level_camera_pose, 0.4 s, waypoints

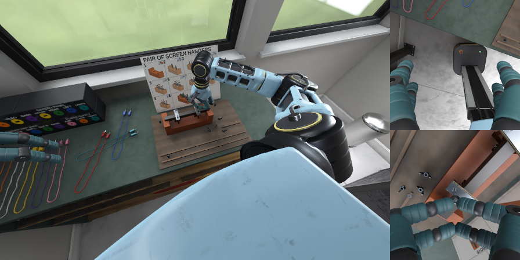R 28 488 436, 1 100 3, -85 -1 53, 2, tips 19 -9 109, 19 9 109, -19 6 107, -19 -6 107. L -342 250 62, 0 100 0, 81 0 59, 112, tips 19 66 131, 19 -66 131, -19 -66 131, -19 66 131. Base. Head -36 58. Camera 629, 0 85 52, 100 0 0
R507622359501600503415499553002t500500500i500500500m500500500r500500500 L414563265500600500581500559112t500500500i500500500m500500500r500500500 B500500500 E500500

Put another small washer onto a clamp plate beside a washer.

R507628359500600499415501553000t500504497i500493495m500497498r500504497
